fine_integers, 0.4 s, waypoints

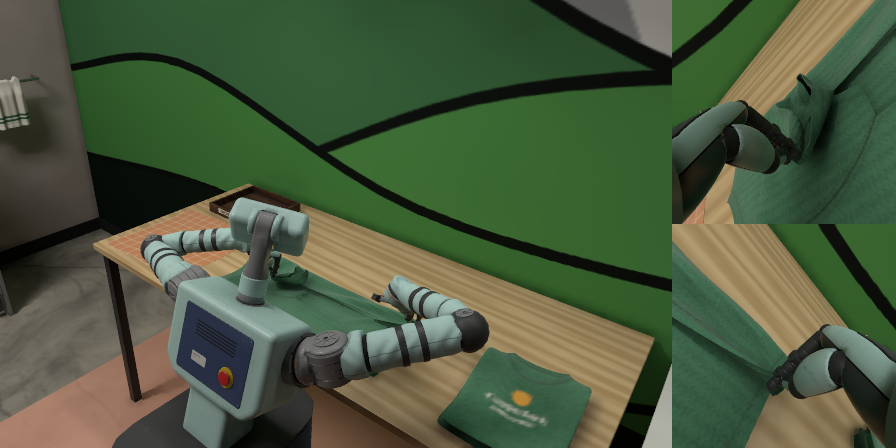R 559 -190 42, 3 0 -100, 100 1 3, 0, tips 8 41 101, 16 27 99, 2 44 107. L 470 289 60, 3 0 -100, -100 -1 -3, 0, tips 10 -42 101, 17 -35 103, 3 -41 104. Base. Camera -587 -801 1020, 70 55 -45, 63 -78 3
55908,-18955,4196,21962,22141,247,0,844,4142,10136,1590,2736,9859,214,4396,10742,46998,28886,5955,-22146,22023,-370,0,956,-4201,10138,1747,-3506,10269,311,-4067,10363,0,0,0

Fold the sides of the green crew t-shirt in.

55659,-18981,3696,21966,22146,245,0,1766,7024,8255,1372,1663,9085,457,2616,9694,46371,28854,4719,-22153,22037,-326,0,1736,-6988,8233,1464,-1578,8904,442,-2893,9770,-8,0,0
